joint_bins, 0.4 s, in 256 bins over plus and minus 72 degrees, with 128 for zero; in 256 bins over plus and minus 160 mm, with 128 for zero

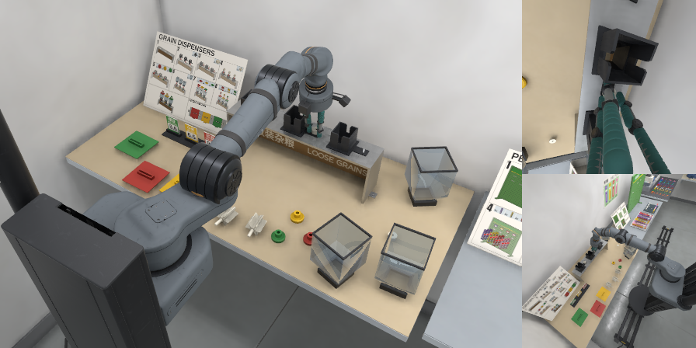R joints 17 -19 74 37 -15 64 -161, 797 -19 184, 24 4 -97, 57 80 17, 28. Torso joints 861. Base. Camera -351 -510 1164, 62 38 -69, 52 -86 -1

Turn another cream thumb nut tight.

126 130 127 129 129 127 159 51 128 128 128 128
